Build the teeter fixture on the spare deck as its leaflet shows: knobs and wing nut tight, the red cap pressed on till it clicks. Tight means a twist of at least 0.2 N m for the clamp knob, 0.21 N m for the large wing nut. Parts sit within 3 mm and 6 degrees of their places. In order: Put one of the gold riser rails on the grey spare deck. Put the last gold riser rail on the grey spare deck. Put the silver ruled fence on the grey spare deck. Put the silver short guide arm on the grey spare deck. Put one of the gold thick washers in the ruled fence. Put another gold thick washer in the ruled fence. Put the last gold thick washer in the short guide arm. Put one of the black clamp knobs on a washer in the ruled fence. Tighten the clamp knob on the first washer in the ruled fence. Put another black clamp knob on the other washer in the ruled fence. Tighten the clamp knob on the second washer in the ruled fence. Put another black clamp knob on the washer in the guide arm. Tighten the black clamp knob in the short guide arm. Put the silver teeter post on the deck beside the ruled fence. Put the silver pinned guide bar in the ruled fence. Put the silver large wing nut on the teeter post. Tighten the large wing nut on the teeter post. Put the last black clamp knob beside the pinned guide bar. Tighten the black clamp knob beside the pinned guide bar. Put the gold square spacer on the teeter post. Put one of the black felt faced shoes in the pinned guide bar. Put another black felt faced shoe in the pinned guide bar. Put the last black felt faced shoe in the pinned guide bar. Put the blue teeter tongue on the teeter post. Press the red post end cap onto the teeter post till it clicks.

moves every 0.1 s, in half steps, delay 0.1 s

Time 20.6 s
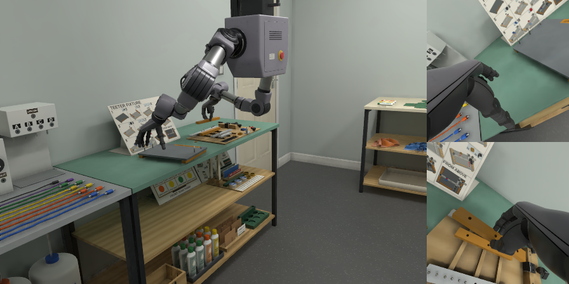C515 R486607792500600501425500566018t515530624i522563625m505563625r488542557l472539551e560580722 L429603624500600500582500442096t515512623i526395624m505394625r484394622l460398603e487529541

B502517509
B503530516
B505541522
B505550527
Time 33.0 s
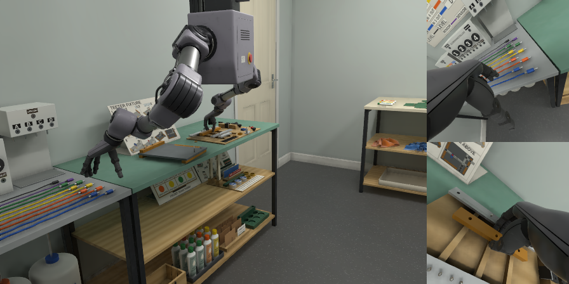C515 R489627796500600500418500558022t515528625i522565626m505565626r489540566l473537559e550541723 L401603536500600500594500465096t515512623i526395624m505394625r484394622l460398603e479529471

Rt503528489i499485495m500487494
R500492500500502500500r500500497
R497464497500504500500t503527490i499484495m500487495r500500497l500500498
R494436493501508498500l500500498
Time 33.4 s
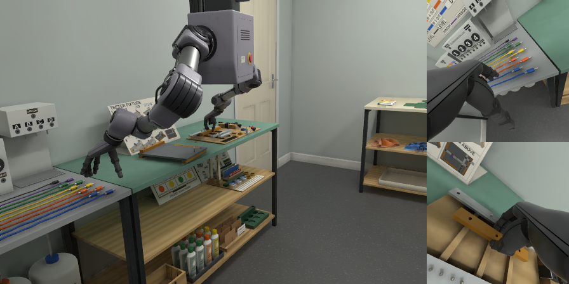C515 R489626796500600500419500559018t515530624i522563625m505563625r489540563l473537556e550541723 L401603536500600500594500465096t515512623i526395624m505394625r484394622l460398603e479529471

R487432485501514498500r500500497l500500498
R480440476500518500500r500501497l500500498
R474452469497522501500
R468464462497528501500i499485495r500501497l500501498
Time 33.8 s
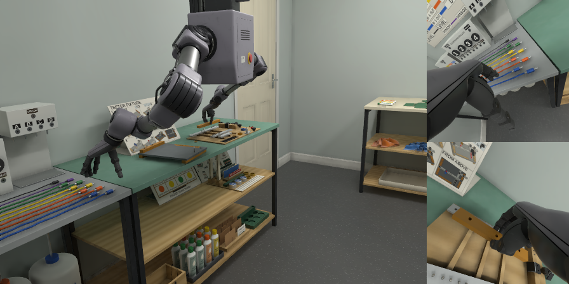C515 R486612792501600501426500567018t515530624i522563626m505563625r488541559l473537554e557525728 L402603536500600500594500465096t515512623i526395624m505394625r484394622l460398603e479529471

R466478457499532502500
R468490458499530502500
R476496470499524502500t503526490r500501499l500501499
R485498485
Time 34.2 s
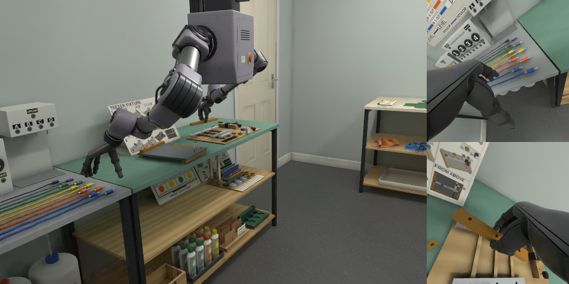C515 R479608784501600500442500581018t515530624i522563626m505563625r488541557l473538552e558520730 L402603536500600500594500465096t515512623i526395624m505394625r484394622l460398603e479529471

hold
hold
Rt504526490m500488495r500501500l500501499
B499501501
B494503505
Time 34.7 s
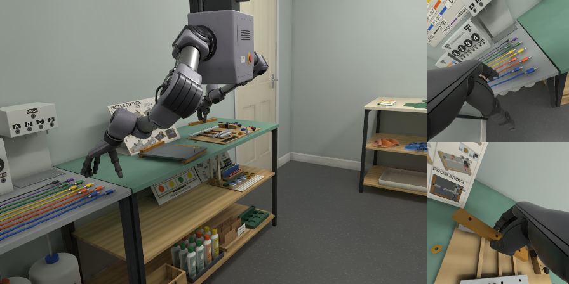C515 R478608783500600500444500583018t515530624i522563626m505563625r488542556l472539552e558524728 L402603536500600500594500465096t515512623i526395624m505394625r484394622l460398603e479529471

B487508512
B478513520
B469517527
B461521534
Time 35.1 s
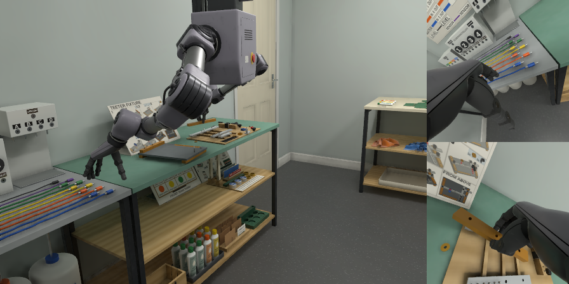C515 R476608777500600500441500581018t515530624i522563626m505563625r488543556l472540551e558524725 L407603528500600500595500468096t515512623i526395624m505394625r484394622l460398603e487529466

B455524540
B449527545
B446529548
B441531552
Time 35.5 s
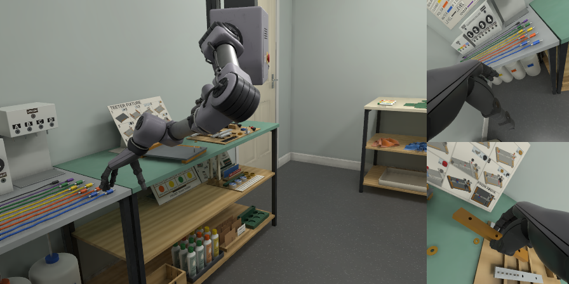C515 R470608756500600500432500574018t515530624i522563626m505563625r488543556l472540551e558524714 L431603501500600500598500480096t515512623i526395624m505394625r484394622l460398603e517529448

B439532554
B438532555
B440531553
B442530552
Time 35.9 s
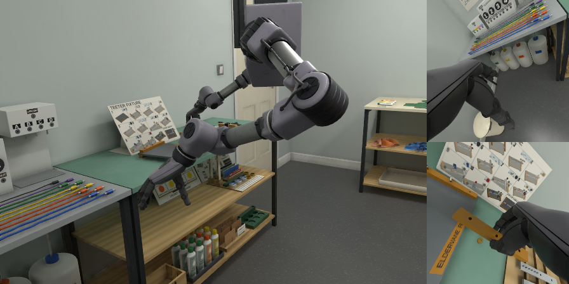C515 R466608726501600500421500562018t515530624i522563626m505563625r488543556l472540551e559524698 L468603468500600500600500496096t515512623i526395624m505394625r484394622l460398603e562529430

B446529549
B450526544
B456523539
B461521535
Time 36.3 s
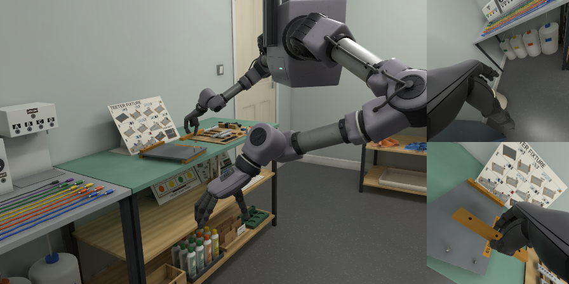C515 R467608698501600500413500550018t515530624i522563626m505563625r488543556l472540551e562524685 L507603443500600500599500510096t515512623i526395624m505394625r484394622l460398603e605529420

B469517528
B478513520
B486508513
hold
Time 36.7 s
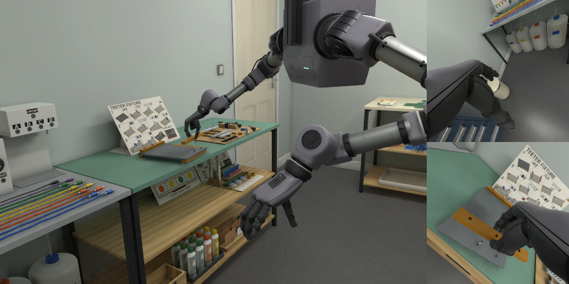C515 R469608682500600500409500542018t515530624i522563626m505563625r488543556l472540551e565524677 L531603432500600500598500519096t515512623i526395624m505394625r484394622l460398603e631529417

hold
hold
hold
hold
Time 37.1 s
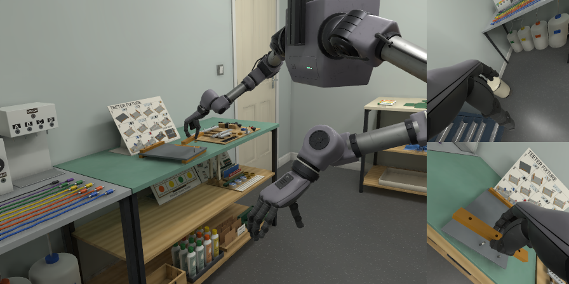C515 R469608681500600500409500541018t515530624i522563626m505563625r488543556l472540551e566524677 L533603431500600500598500520096t515512623i526395624m505394625r484394622l460398603e633529417

hold
hold
R505516493498502504500
R507532488499504506500
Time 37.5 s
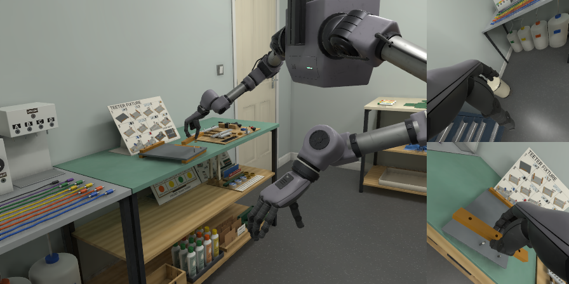C515 R469608681500600500409500541018t515530624i522563626m505563625r488543556l472540551e566524677 L533603431500600500598500520096t515512623i526395624m505394625r484394622l460398603e633529417

R507534490
R500522496499502502500
R497510501
hold
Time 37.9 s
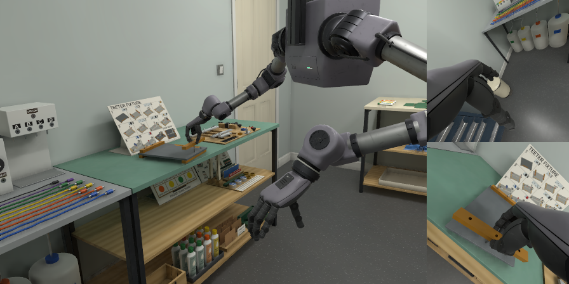C515 R470614679497600499410498543018t515530624i522563626m505563625r488543556l472540551e570536672 L534603431500600500598500520096t515512623i526395624m505394625r484394622l460398603e633529417

hold
hold
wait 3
R497500501
R497504501
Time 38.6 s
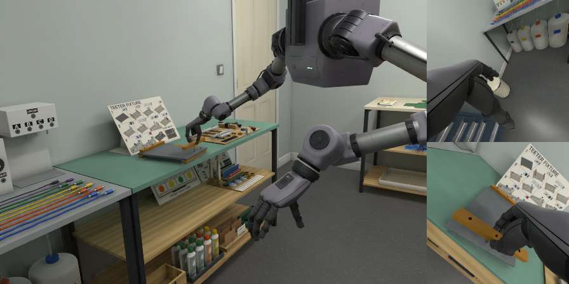C515 R470615679497600499410498543018t515530624i522563626m505563625r488543556l472540551e570537671 L534603431500600500598500520096t515512623i526395624m505394625r484394622l460398603e633529417

R500508500
R500508500
R500510500
R498510499
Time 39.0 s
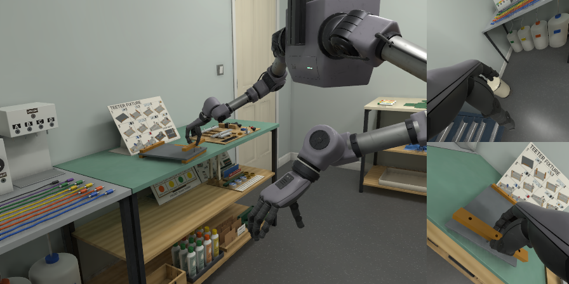C515 R470617679497600499410498543018t515530624i522563626m505563625r488543556l472540551e570540670 L534603431500600500598500520096t515512623i526395624m505394625r484394622l460398603e633529417

R500510500
R499510502
R499510502
R498510499
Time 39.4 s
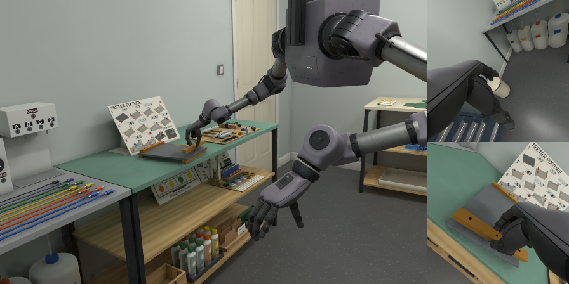C515 R470619679497600499410498543018t515530624i522563626m505563625r488543556l472540551e571543668 L534603431500600500598500520096t515512623i526395624m505394625r484394622l460398603e633529417

R500512500
R500510500
R500510500
R500510500
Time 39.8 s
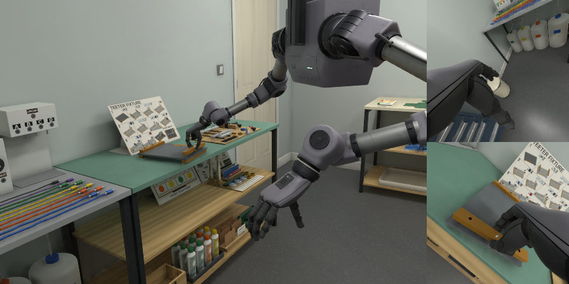C515 R470622679497600499410498543018t515530624i522563626m505563625r488543556l472540551e571546666 L534603431500600500598500520096t515512623i526395624m505394625r484394622l460398603e633529417

R500510500
R500510500
R500510500
R500510500
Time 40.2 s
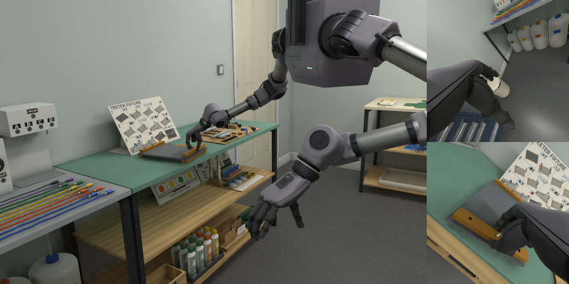C515 R470624679497600499410498543018t515530624i522563626m505563625r488543556l472540551e571549664 L534603431500600500598500520096t515512623i526395624m505394625r484394622l460398603e633529417

hold
R500504500
hold
R500498500
hold
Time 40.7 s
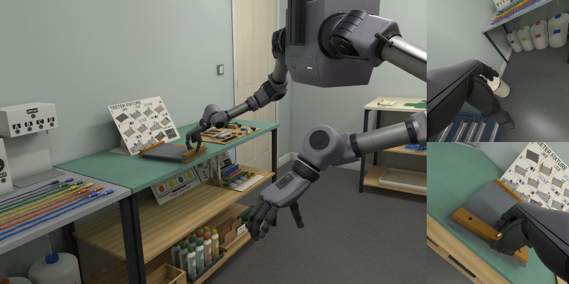C515 R469625679497600499410498543018t515530624i522563626m505563625r488543556l472540551e570550663 L534603431500600500598500520096t515512623i526395624m505394625r484394622l460398603e633529417

R500500500
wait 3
Rt502521493i499488496m500491497
Rt501508498i500495499m500497499
Rt500499500i500501500m500501500
hold
R500502500i500501500m500501500
Rt500500499i500501500m500501500
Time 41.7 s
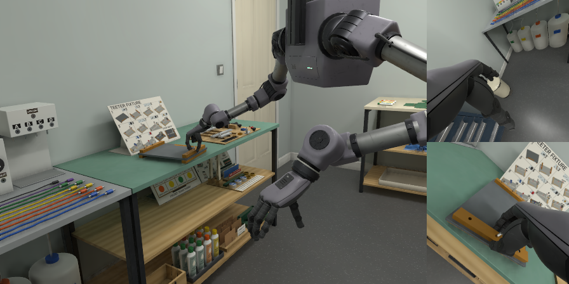C515 R469625679497600499410498543022t515528624i522565626m505565625r488543556l472540551e570550663 L534603431500600500598500520096t515512623i526395624m505394625r484394622l460398603e633529417

Rt500498500i500503500m500503500
Rt500495500i501507500m500505500r500499502l500499502
Ri500505500r500498506l501498505
Rt500498500r500497507l501498506
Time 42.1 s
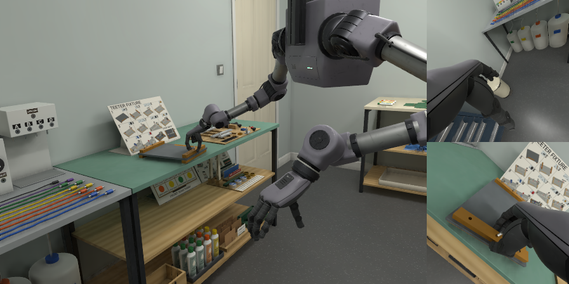C515 R469625679497600499410498543029t515525624i522569626m505568625r488543557l472539552e570550663 L534603431500600500598500520096t515512623i526395624m505394625r484394622l460398603e633529417

R500498500i500500499r500498507l500498505
R500486500l500500504
R499470502r500500503
R499452502l500500502
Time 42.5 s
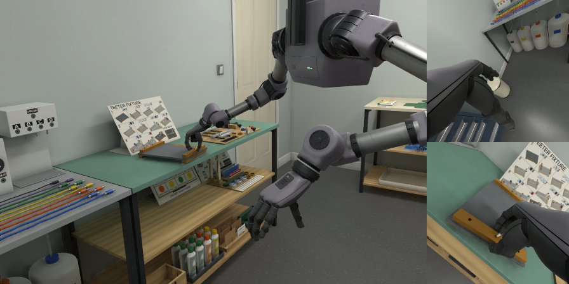C515 R469623679497600499410498543031t515524624i523570625m505570626r489540565l473538558e571549663 L534603431500600500598500520096t515512623i526395624m505394625r484394622l460398603e633529417

R500446500
R500464500
hold
hold
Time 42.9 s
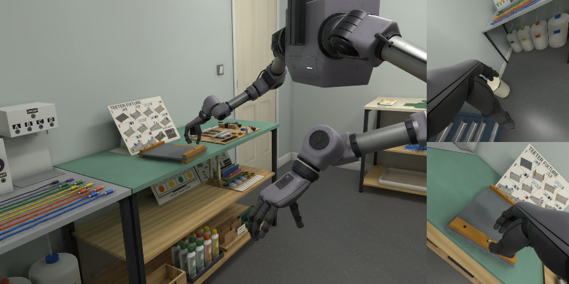C515 R469614679497600500410498543031t515524624i523570625m505570626r489540566l473537560e570537671 L534603431500600500598500520096t515512623i526395624m505394625r484394622l460398603e633529417

R500500500
R498498499t500499500i500501500m500501499
R481496489501508498500
R461492479502518496500m500501500
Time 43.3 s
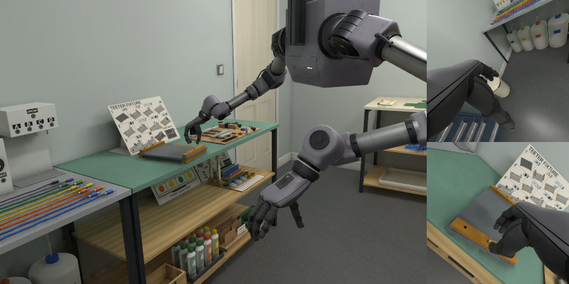C515 R469614679497600500410498544032t515523624i523571625m505570625r489540566l473537560e570537671 L534603431500600500598500520096t515512623i526395624m505394625r484394622l460398603e633529417

R457492474502520496500
R464492478502516496500
R480496487499510497500
hold
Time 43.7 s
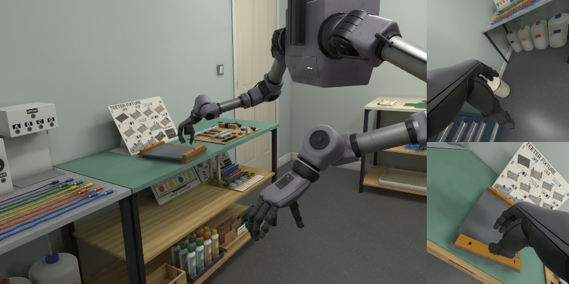C515 R461612674500600500416500555033t515523624i523571625m505571625r489540566l473537560e564550662 L534603431500600500598500520096t515512623i526395624m505394625r484394622l460398603e634529417

hold
R500500500
hold
B499496500
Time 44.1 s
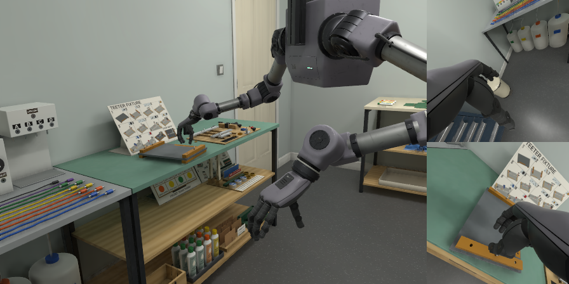C515 R460612674500600500417500556033t515523624i523571625m505571625r489540566l473537560e563552661 L534603431500600500598500520096t515512623i526395624m505394625r484394622l460398603e633529417

B497490500
B494481499
B491473498
B489465498
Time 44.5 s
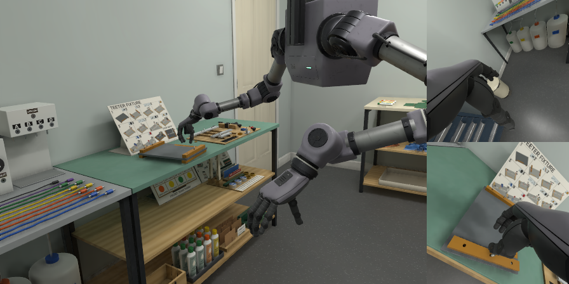C515 R461612680500600500417500556033t515523624i523571625m505571625r489540566l473537560e563552665 L534602437500600500598500520096t515512623i526395624m505394625r484394622l460398603e634529421

B487458499
B485451498
B483446498
B482441497
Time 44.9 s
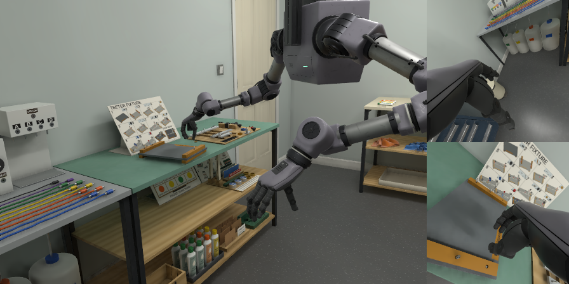C515 R464612700500600500417500556033t515523624i523571625m505571625r489540566l473537560e566552683 L535602457500600500598500519096t515512623i526395624m505394625r484394622l460398603e635529439

B481439497
B480435497
B480434498
B479433498
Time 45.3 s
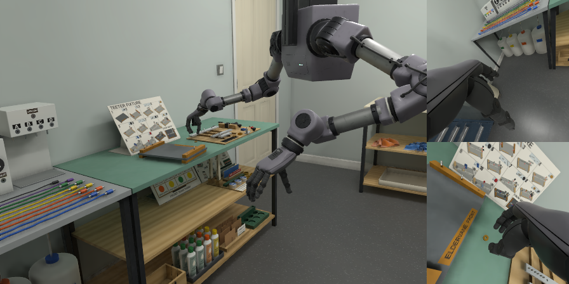C515 R468612730500600500418500557033t515523624i523571625m505571625r489540566l473537560e570552711 L538603486500600500598500518096t515512623i526395624m505394625r484394622l460398603e637529466

B479431497
B479432497
B480436497
B481440497
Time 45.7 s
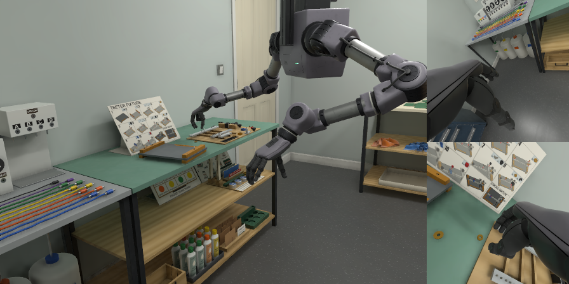C515 R473612762500600500418500558033t515523624i523571625m505571625r489540566l473537560e574552742 L540603517500600500598500518096t515512623i526395624m505394625r484394622l460398603e639529496

B483444497
B484449498
B485453499
B488460499
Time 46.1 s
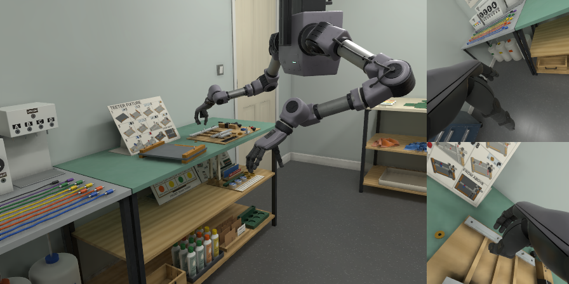C515 R477612787500600500419500558033t515523624i523571625m505571625r489540566l473537560e579552768 L543603542500600500599500517096t515512623i526395624m505394625r484394622l460398603e642529522

B490468498
B492475498
B495482499
B497491500
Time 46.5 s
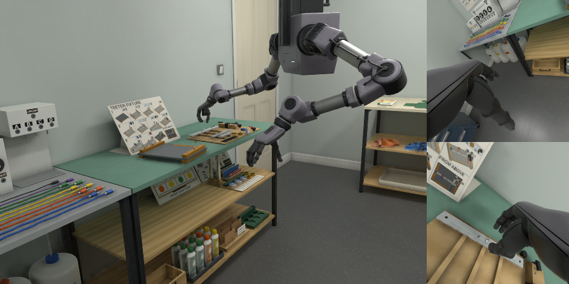C515 R480612802500600500419500558033t515523624i523571625m505571625r489540566l473537560e581552783 L544603557500600500599500516096t515512623i526395624m505394625r484394622l460398603e643529537

hold
hold
hold
hold
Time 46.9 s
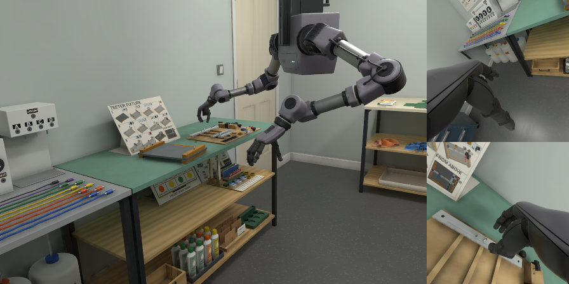C515 R480612803500600500419500558033t515523624i523571625m505571625r489540566l473537560e582552786 L544603557500600500599500516096t515512623i526395624m505394625r484394622l460398603e644529540

hold
hold
hold
R490528489
R481556479
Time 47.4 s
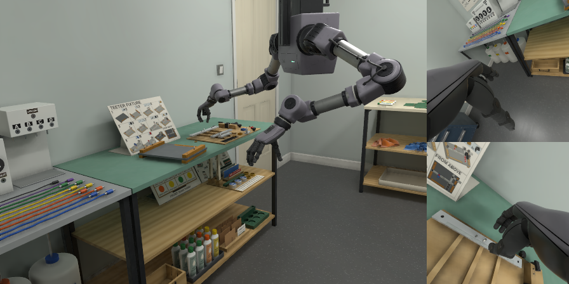C515 R480613803500600500419500558033t515523624i523571625m505571625r489540566l473537560e582552786 L544603558500600500599500516096t515512623i526395624m505394625r484394622l460398603e644529540

R481564474
R488554484
R493542495
R499534497
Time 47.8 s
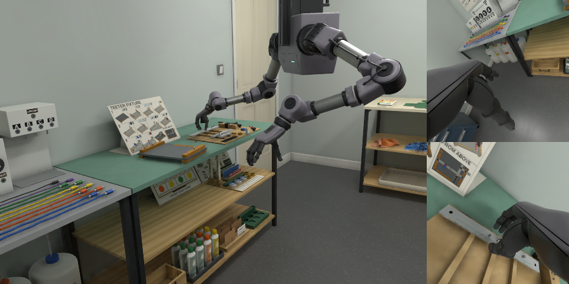C515 R476625799501600499419501558033t515523624i523571625m505571625r489540566l473537560e577562774 L544603558500600500599500516096t515512623i526395624m505394625r484394622l460398603e644529540

R500516500
hold
R500500500
hold
hold
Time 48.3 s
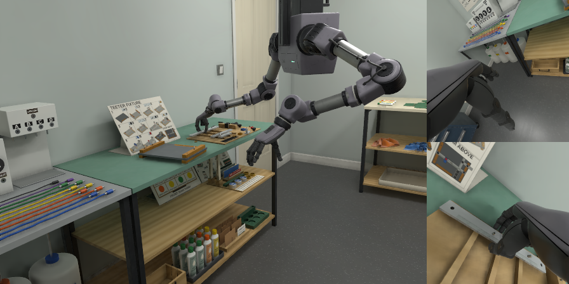C515 R476628799500600500419500558033t515523624i523571625m505571625r489540566l473537560e576565771 L544603558500600500599500516096t515512623i526395624m505394625r484394622l460398603e644529540

hold
Rt500503500i500498500m500496500
Rt500506500i499494500m500493500
Rt500509500i499491500m500493500
Rt500503500i499494500m500495500
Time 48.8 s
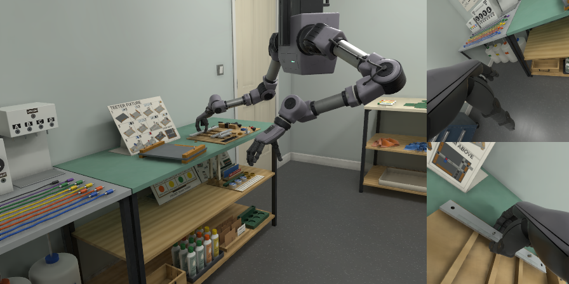C515 R476628799500600500419500558025t515526624i522568625m505567625r489540566l473537560e576565771 L544603558500600500599500516096t515512623i526395624m505394625r484394622l460398603e644529540

Rt500499500i500501500m500499499
Rt501509498i500497499m500494498r500500499l500500499
Rt502521493i499492497m500490495r500500497l500500497
Rt503528490i499487496m500486495
R498480495500496500500m500487494r500500497
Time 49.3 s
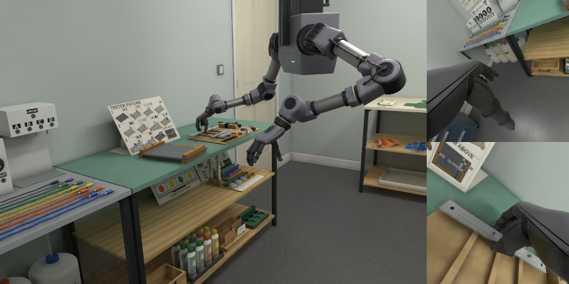C515 R476629799500600500419500558021t515528624i522565625m505565625r489540565l473537559e576565771 L544603558500600500599500516096t515512623i526395624m505394625r484394622l460398603e644529540

R494446484500490500500i499486496m500486494r500500497l500500498
R487424464500482500500l500500498
R480420441500472500500r500500497l500500498
R474438421500464500500t503526490r500501497l500500498
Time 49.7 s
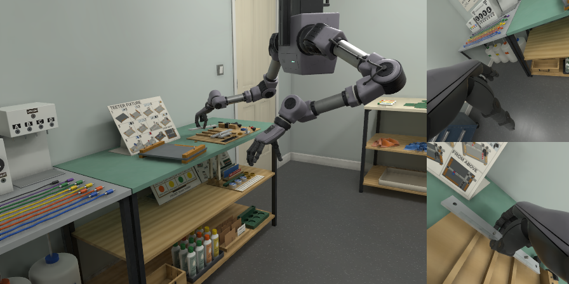C515 R475619795500600500415500552020t515529624i522565625m505565625r489540561l473537556e578561775 L544603558500600500599500516096t515512623i526395624m505394625r484394622l460398603e644529540

R469460406500456500500
R465480400498452499500r500501497l500501498
R465492395498448499500
R465496395500448500500
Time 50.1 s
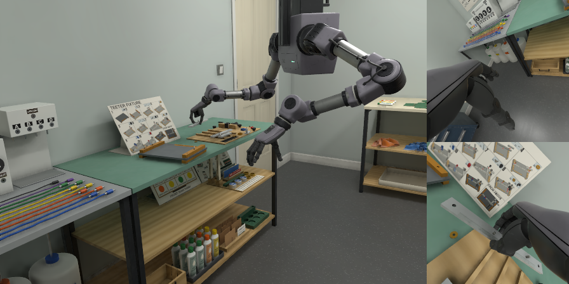C515 R469610776500600500403500524020t515529624i522565625m505565625r488541558l473538553e574564772 L544603558500600500599500516096t515512623i526395624m505394625r484394622l460398603e644529540

R465498395500450500500r500501499l500501499
R464498397498452499500
R465498395498450499500
R467498396500450500500r500501500l500501499
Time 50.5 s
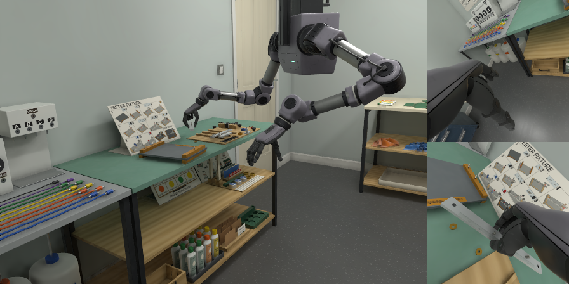C515 R461610753501600500401501486020t515529624i522565625m505565625r488542556l473539552e565570757 L544603558500600500599500516096t515512623i526395624m505394625r484394622l460398603e644529540

R465498395500450500500
R466498398500450500500
R465498395500450500500
R467498396501450498500
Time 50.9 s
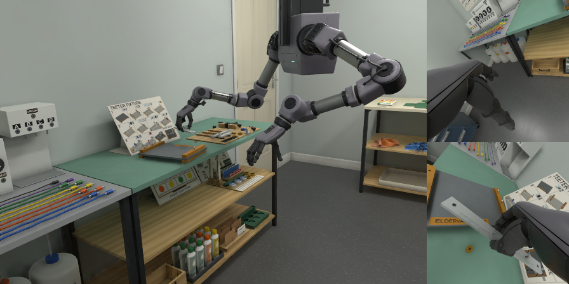C515 R454610730501600500413501451020t515529624i522565625m505565625r488543556l472540551e553572741 L544603558500600500599500516096t515512623i526395624m505394625r484394622l460398603e644529540

R466498398501450498500
R466498402500452500500
R471498411500458500500
R476498426500466500500
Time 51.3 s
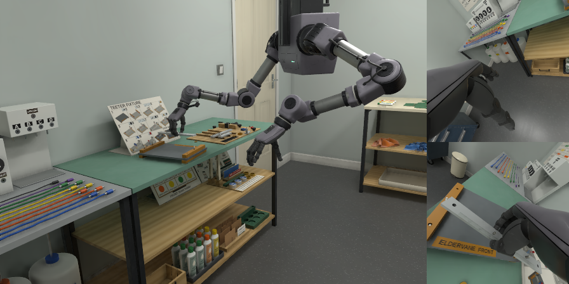C515 R447610709502600501436502423020t515530624i522565625m505565625r488543556l472540551e539567725 L544603558500600500599500516096t515512623i526395624m505394625r484394622l460398603e644529540

R481498444500472500500
R487498464499482502500
R496498485
hold
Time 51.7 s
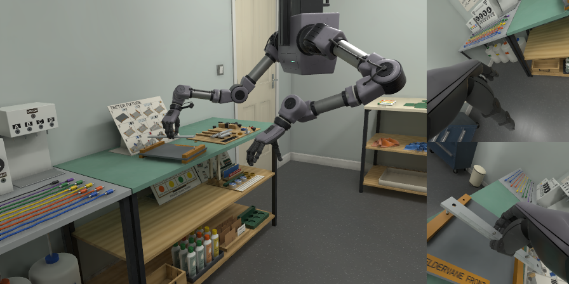C515 R442610696501600501454501411020t515530624i522565625m505565625r488543556l472540551e530560717 L544603557500600500599500516096t515512623i526395624m505394625r484394622l460398603e644529540

R500498500500500500500
hold
hold
hold
